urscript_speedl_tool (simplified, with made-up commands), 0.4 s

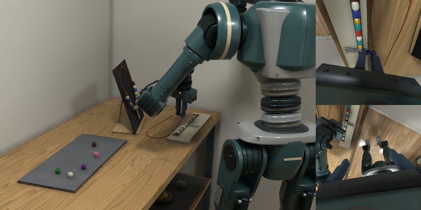R 299 240 1621, 0 100 0, 97 0 24, 110. L 114 532 1697, -1 97 23, -82 -14 56, 15. Base. Camera 601, 1 28 96, 100 -4 0

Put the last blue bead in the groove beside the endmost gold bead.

right: speedl(in_tool([0.000, 0.000, 0.000, 0.00, 0.00, 0.00]), a=5)
right: rq_move(0)
left: speedl(in_tool([-0.263, 0.016, 0.076, 0.12, -0.51, -0.53]), a=5)
left: rq_move(226)
set_base([0.000, 0.000, 0.000])
